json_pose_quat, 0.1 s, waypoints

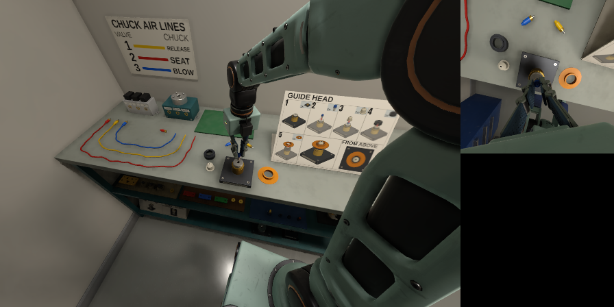R 361 260 129, 1 0 -100, 62 -78 1, 15. Base. Camera -8 161 568, 61 22 -76, 34 -94 0
{"arm": {"position": [0.361, 0.260, 0.129], "rotation": [0.001, 0.944, 0.330, 0.005], "gripper": 0.015}, "base": [0.000, 0.000, 0.000]}

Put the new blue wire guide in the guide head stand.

{"arm": {"position": [0.356, 0.260, 0.125], "rotation": [0.001, 0.942, 0.335, 0.000], "gripper": 0.000}, "base": [0.001, 0.001, 0.000]}
